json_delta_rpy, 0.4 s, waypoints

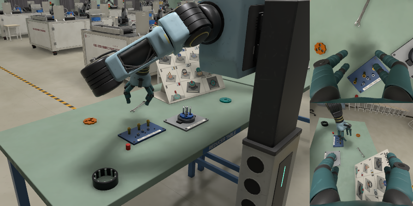R 418 -217 345, 30 76 -57, 95 -22 21, 112, tips 19 -66 131, 19 66 131, -19 66 131, -19 -66 131. L 407 139 111, 29 -9 -95, -66 -74 -13, 61, tips 19 38 131, 19 -38 131, -19 -38 131, -19 38 131. Base. Camera -420 846 525, 67 -65 -37, -70 -72 -1

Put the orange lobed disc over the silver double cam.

{"right": {"position": {"x": 0.4, "y": 0.2, "z": -0.1}, "rotation": {"roll": -0.1, "pitch": 0.0, "yaw": 0.0}, "ring": {"ring_x": 0.0, "ring_y": 0.1, "ring_z": 0.0}}, "left": {"position": {"x": 122.1, "y": 114.9, "z": -3.8}, "rotation": {"roll": 3.5, "pitch": 11.6, "yaw": 17.4}, "thumb": {"thumb_x": 0.0, "thumb_y": 0.5, "thumb_z": 0.0}, "index": {"index_x": 0.0, "index_y": -0.4, "index_z": 0.1}, "middle": {"middle_x": 0.0, "middle_y": 0.4, "middle_z": 0.0}, "ring": {"ring_x": 0.0, "ring_y": 0.0, "ring_z": 0.2}}, "base": {"forward": -0.1, "left": -0.1, "turn_left": 0.0}}
